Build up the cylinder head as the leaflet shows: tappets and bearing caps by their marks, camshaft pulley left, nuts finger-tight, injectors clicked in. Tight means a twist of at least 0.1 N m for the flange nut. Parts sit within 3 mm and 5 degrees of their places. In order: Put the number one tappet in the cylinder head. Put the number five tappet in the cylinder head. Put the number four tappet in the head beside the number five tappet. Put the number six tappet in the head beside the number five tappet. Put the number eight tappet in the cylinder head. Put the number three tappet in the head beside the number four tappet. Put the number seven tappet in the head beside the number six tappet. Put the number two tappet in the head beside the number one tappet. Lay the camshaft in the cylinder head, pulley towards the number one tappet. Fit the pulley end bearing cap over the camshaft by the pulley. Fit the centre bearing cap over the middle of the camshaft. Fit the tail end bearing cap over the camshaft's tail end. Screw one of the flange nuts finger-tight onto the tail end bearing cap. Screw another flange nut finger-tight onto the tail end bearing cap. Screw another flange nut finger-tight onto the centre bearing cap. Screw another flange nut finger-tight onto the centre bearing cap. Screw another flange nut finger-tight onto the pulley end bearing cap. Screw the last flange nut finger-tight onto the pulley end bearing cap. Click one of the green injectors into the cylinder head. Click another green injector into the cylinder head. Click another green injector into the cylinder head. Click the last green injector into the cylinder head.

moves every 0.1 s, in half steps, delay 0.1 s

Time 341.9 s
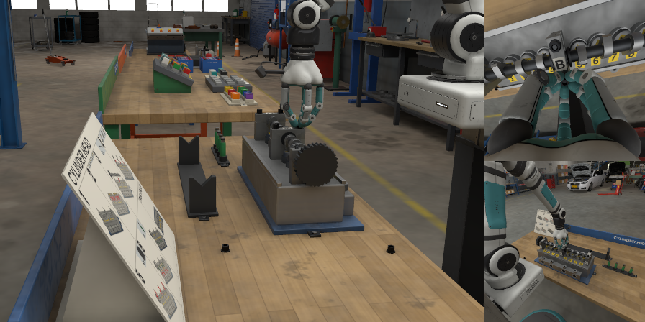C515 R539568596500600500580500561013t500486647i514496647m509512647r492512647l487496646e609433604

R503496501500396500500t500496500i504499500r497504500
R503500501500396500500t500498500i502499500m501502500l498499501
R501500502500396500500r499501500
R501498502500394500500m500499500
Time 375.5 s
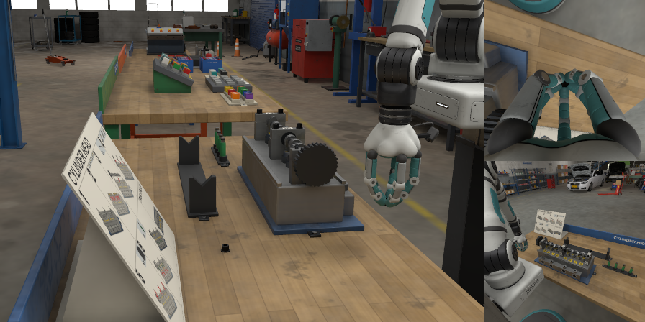C515 R574588515500600499460499408010t500488646i512496646m507511646r492510646l488497646e608443566

R479446529500412500500
R477450530500412500500
R474454533501412502500
R472458534501412502500
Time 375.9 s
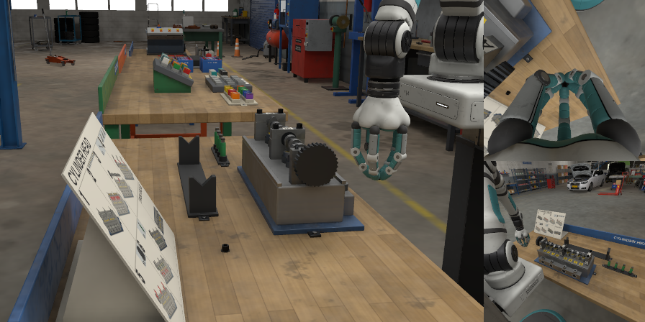C515 R569577521500600499524499403010t500488646i512496646m507511646r492510646l488497646e611438575

R472458536500412500500
R471460538500412500500m494488492l512503493
R468460539501412502500
R466460542501412502500
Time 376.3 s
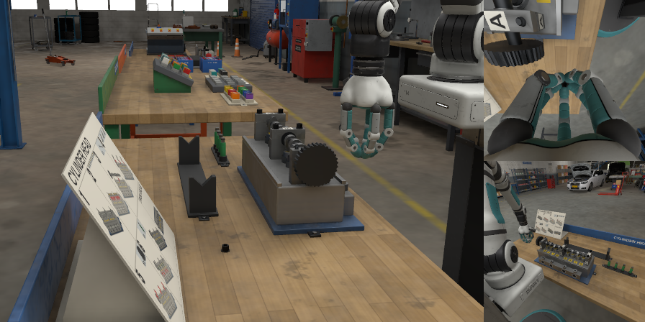C515 R563568528500600499578499438010t500488646i512496646m507511646r492510646l488497646e613435582

R465458545503412501500
R460454549500412500500
R457456552500416500500
R461470550501430502500
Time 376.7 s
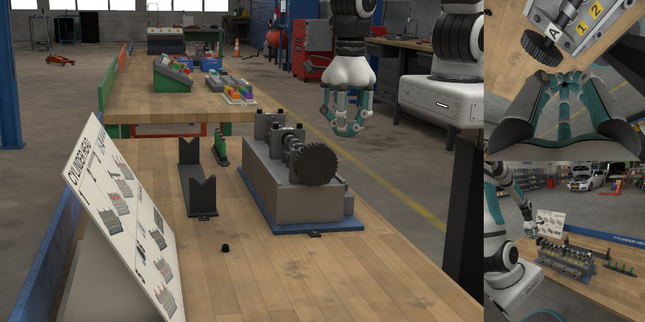C515 R555560537500600500600500498009t500488646i512496646m508511646r492510646l488496646e615433589

R466486542501448502500
R479508525500468500500
R491522512500484500500
R499518504
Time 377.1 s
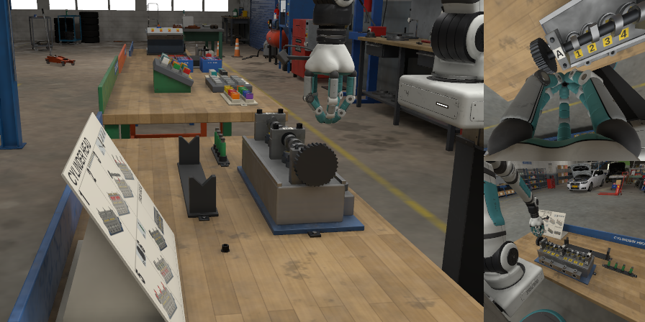C515 R548557546500600499593500537009t500488646i512496646m508511646r492510646l488496646e615432592

hold
hold
R503498501
hold
